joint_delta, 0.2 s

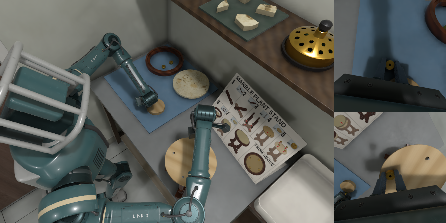R joints 91 21 -80 84 -90 101 73, 496 -70 229, 0 -1 -100, -17 -98 1, 23. L joints 90 49 -128 110 64 -93 -15, 370 367 25, -6 63 -78, 100 9 0, 23. Torso joints 400. Base. Camera 257 -426 1073, 17 53 -83, 95 -31 -1

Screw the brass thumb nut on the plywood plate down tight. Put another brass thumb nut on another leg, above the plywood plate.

R501497498498499503815496 L500500500500500500500477 B500500500
